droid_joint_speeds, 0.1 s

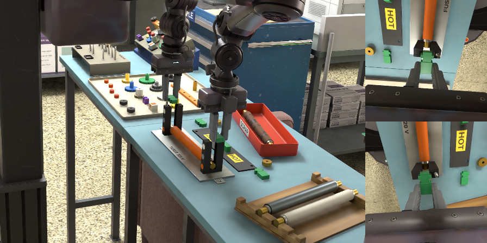R joints 90 42 -117 119 -65 -14 75, 354 -155 118, 0 0 -100, 100 -1 0, 21. L joints 90 40 -118 119 -65 -13 76, 355 148 116, 0 0 -100, -100 0 0, 21. Torso joints 930. Base. Camera -332 -1357 706, 41 83 -37, 91 -41 6

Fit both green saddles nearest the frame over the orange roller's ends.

[-0.05, 0.02, -0.03, -0.03, 0.05, -0.05, -0.06, 0.89, -0.06, 0.00, -0.03, -0.05, 0.06, -0.05, -0.06, 0.89, 0.001, 0.000, 0.000, 0.00]
